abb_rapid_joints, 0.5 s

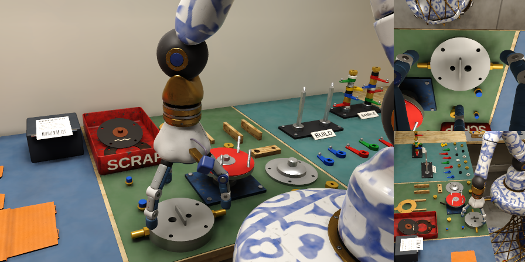R joints 3 26 26 134 -27 25 -5, 363 110 66, -1 0 -100, 64 77 -1, 135, tips 0 -76 147, 65 38 146, -65 38 147. Torso joints 573. Base. Camera -65 379 429, 75 -52 -42, -56 -83 3
MoveAbsJ [2.9,26.2,25.6,134.2,-27.4,24.8,-4.5], vmax, fine, tool0;
g_MoveTo 134.9;
Set_thumb [0.0,-75.6,146.6];
Set_index [65.4,37.7,146.2];
Set_middle [-65.1,37.7,147.0];
Set_torso [572.5];
Set_base [0.0,0.0,0.0];

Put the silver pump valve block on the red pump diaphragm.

MoveAbsJ [2.2,26.6,24.8,134.4,-28.0,24.0,-3.6], vmax, fine, tool0;
Set_thumb [0.0,-75.5,146.6];
Set_index [66.2,37.9,145.9];
Set_middle [-65.0,37.7,147.0];
Set_base [-0.2,-0.1,0.0];
